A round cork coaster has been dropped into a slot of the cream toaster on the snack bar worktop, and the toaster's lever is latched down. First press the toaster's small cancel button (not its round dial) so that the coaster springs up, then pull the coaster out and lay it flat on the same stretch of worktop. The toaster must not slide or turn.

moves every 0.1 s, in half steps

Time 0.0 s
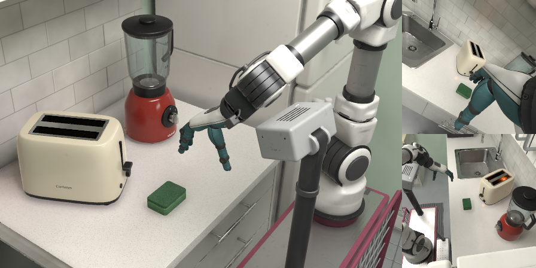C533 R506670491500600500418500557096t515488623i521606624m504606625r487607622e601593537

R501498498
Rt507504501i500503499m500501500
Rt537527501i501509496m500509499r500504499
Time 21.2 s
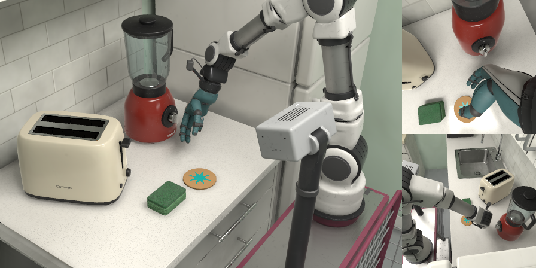C533 R497705570487561422465571561065t514507625i523587625m507587626r490540566e576596549

R497456501t501483500i500517500m500517500
R498474499t501483499i500515500m500518500
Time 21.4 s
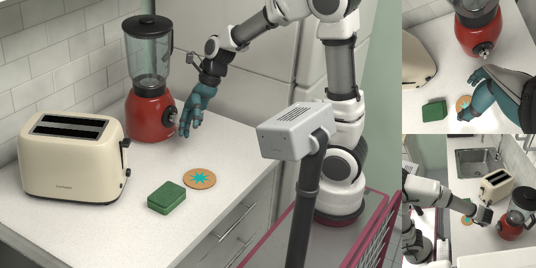C533 R497701570487561422465571561084t515498625i524597626m507596626r490540566e579595548

R501488498500500500500t500486498
Ri500506498
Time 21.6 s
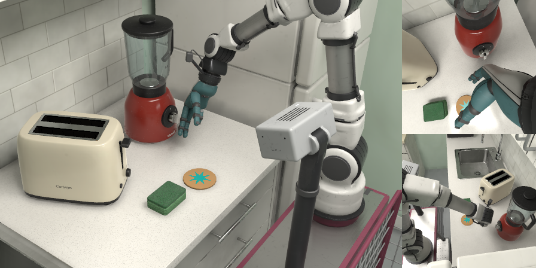C533 R497700570487561422465571561096t515489623i524604625m507605626r490540566e579595548

Ri500503499
Rt500499500
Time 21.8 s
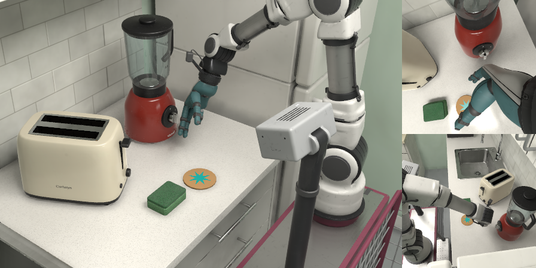C533 R497700570487561422465571561096t515488623i524604625m507606626r490540566e579595548

R501498498
hold
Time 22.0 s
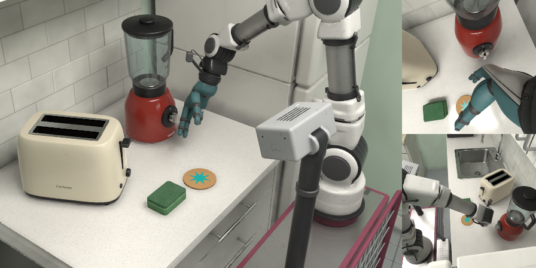C533 R497700570487561422465571561096t515487623i524606624m507606626r490540566e579595548

hold
hold
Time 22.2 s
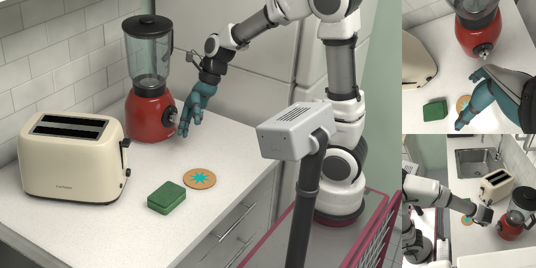C533 R497700570487561422465571561096t515488623i524606624m507606626r490540566e579595548

hold
hold
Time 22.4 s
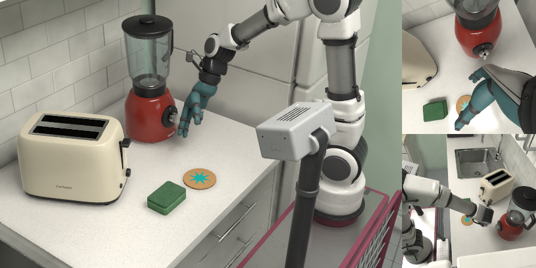C533 R497700570487561422465571561096t515488623i524606624m507606626r490540566e579595548

hold
hold
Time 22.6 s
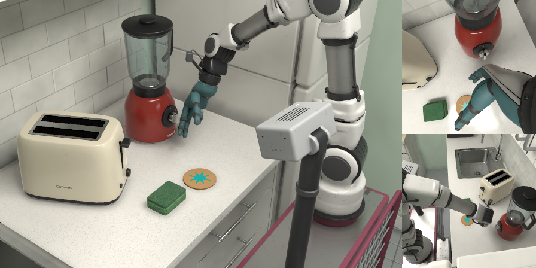C533 R497700570487561422465571561096t515488623i524606624m507606626r490540566e579595548

done
